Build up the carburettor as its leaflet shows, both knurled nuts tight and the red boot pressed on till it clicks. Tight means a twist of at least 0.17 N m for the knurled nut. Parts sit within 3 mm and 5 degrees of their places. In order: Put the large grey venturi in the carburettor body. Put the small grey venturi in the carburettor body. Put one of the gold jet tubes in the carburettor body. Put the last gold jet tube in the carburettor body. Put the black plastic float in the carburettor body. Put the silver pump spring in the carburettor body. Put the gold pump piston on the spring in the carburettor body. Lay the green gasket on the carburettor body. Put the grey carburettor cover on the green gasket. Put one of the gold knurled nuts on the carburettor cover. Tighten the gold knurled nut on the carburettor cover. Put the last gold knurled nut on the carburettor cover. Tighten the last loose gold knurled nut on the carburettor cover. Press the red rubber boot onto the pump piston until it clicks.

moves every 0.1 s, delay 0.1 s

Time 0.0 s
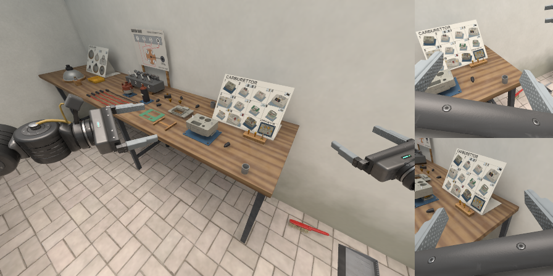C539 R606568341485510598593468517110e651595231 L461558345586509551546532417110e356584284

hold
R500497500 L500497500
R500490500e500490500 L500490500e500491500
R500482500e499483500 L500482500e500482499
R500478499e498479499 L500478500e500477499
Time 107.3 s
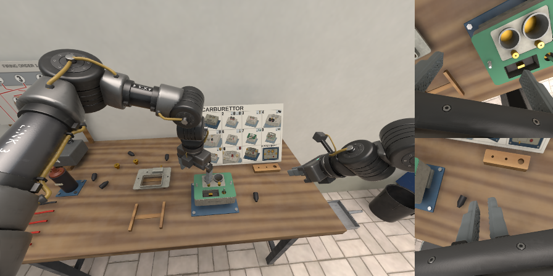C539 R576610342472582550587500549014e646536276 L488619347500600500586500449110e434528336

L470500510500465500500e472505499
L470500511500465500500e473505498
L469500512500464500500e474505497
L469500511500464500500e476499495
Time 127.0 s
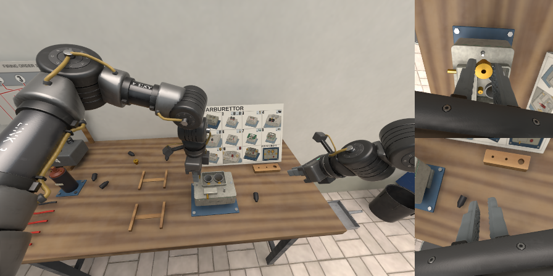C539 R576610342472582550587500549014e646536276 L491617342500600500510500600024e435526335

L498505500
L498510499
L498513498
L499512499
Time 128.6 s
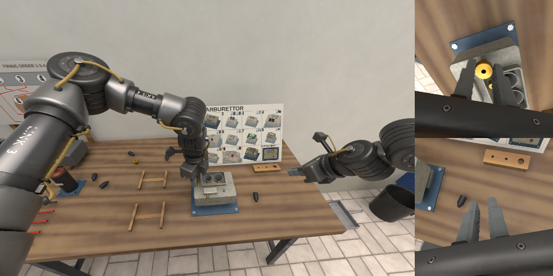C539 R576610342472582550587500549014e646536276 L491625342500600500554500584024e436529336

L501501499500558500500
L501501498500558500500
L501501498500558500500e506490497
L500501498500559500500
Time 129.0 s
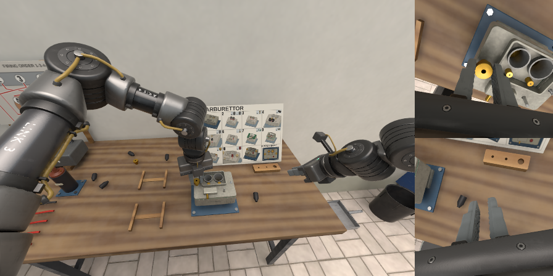C539 R576610342472582550587500549014e646536276 L491625342500600500598500519024e438525335

L500501498500558500500
L500501497500558500500
L499501497499557500500e507490496
L499501497499558501500
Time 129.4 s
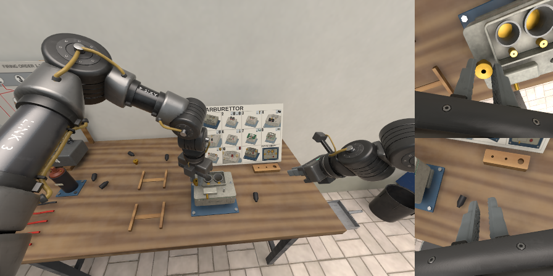C539 R576610342472582550587500549014e646536276 L491625342500600501582500442024e439521334

L499501497500558501500
L498501497500559501500e503497498
L498501498500558500500
L498501498499558500500e500500500
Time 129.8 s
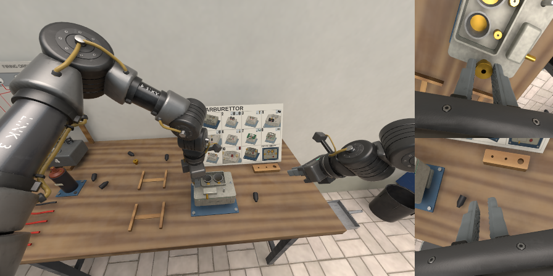C539 R576610342472582550587500549014e646536276 L491625342500600501515501401024e441518332

L498501498500558501500e498504502
L498501498500558501500
L498501499499554501500
L498501499499536500500
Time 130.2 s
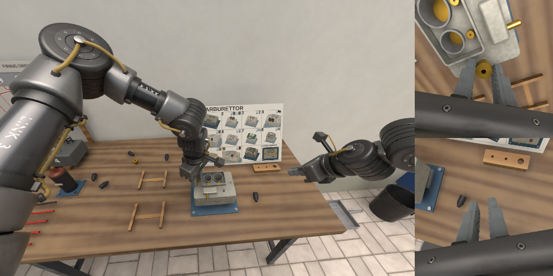C539 R576610342472582550587500549014e646536276 L491625341500600501439501421024e441518332

hold
hold
L498501499500500501500
hold
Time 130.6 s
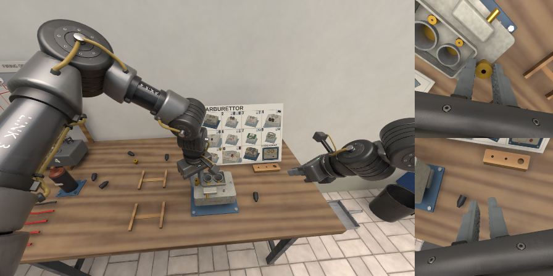C539 R576610342472582550587500549014e646536276 L491625341501600500417501443024e442517332

hold
L498501499500500500515
L498501499500500500507
hold
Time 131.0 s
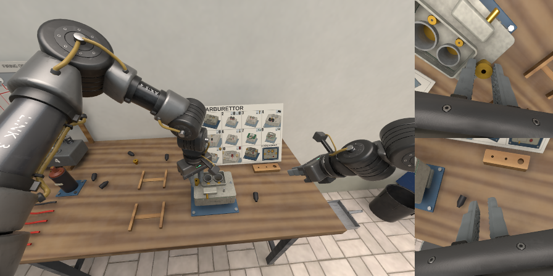C539 R576610342472582550587500549014e646536276 L491625341501600500417501444028e442517332

L499500500
hold
hold
L500500500500487500500
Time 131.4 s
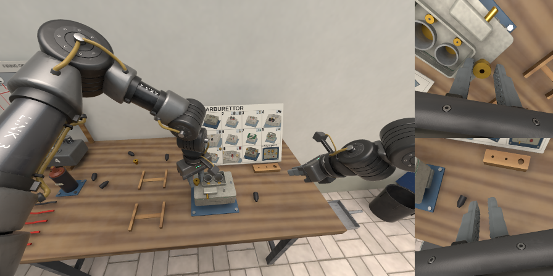C539 R576610342472582550587500549014e646536276 L490625341500600500417501444031e442517332

L500500500500465500500
L500500500500448500500
L500499500500442500500
L499500500500442500500e495507503
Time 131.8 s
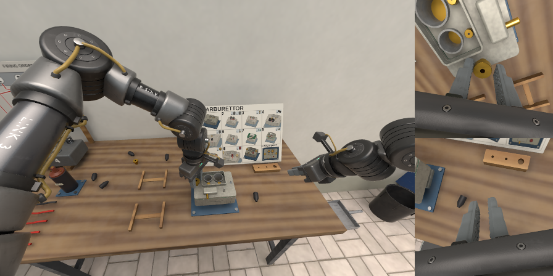C539 R576610342472582550587500549014e646536276 L490625341500600500455500411031e440519333

L499500500500441500500
L500500500500441500500
L500500500500440500500
L500500500500441500500
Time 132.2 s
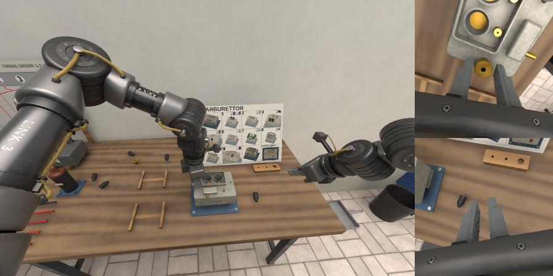C539 R576610342472582550587500549014e646536276 L490625341500600500534500406031e438523335

L500500500500441500500e495509503
L500500500500441500500
L500499500500441500500
L501500499500441500500e498508502
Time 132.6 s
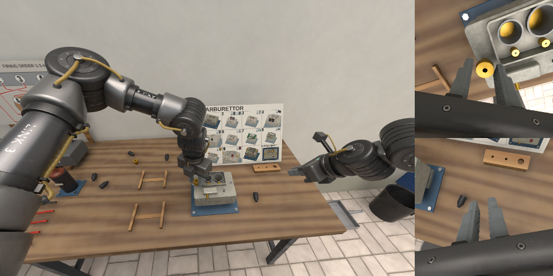C539 R576610342472582550587500549014e646536276 L490625341500600500592500461031e436527336

L500500500500441500500
L500500500500441500500
L500500500500441500500
L500500500500441500500e498507502
